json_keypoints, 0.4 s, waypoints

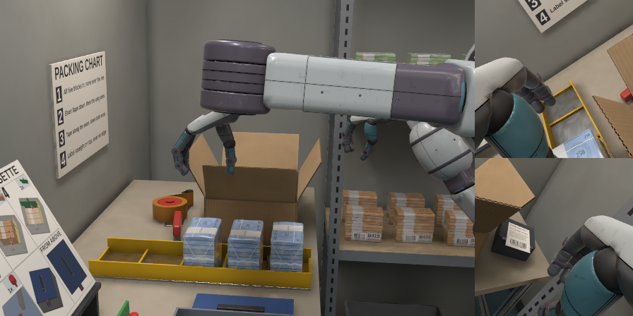R 438 -552 207, 20 -12 -97, 85 -47 24, 40, tips 21 28 153, 30 88 155, 6 88 154. L 704 -3 262, -1 0 -100, -96 -26 1, 91, tips 21 -2 154, 29 -113 155, 6 -113 154. Base. Camera 107 1297 660, 36 -90 -25, -93 -37 1
{"right": {"points": [413.8, -536.6, 323.2, 412.6, -537.4, 199.5, 463.7, -565.7, 213.8], "thumb": [21.4, 27.9, 153.2], "index": [29.7, 88.4, 154.9], "middle": [5.9, 88.5, 154.5]}, "left": {"points": [704.7, -2.9, 382.1, 650.5, -17.7, 262.5, 757.1, 11.5, 261.7], "thumb": [21.3, -2.4, 153.5], "index": [29.5, -113.5, 154.5], "middle": [5.7, -113.2, 154.5]}, "base": [0.0, 0.0, 0.000]}

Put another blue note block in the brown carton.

{"right": {"points": [414.2, -537.0, 323.1, 413.0, -537.9, 199.4, 464.0, -566.1, 213.7], "thumb": [21.4, 28.0, 153.2], "index": [29.7, 87.7, 155.0]}, "left": {"points": [701.7, 31.2, 266.8, 647.4, 15.9, 147.3, 753.9, 46.5, 146.3], "thumb": [21.3, -1.9, 153.1], "index": [29.4, -113.7, 154.5], "middle": [5.7, -113.4, 154.5]}}
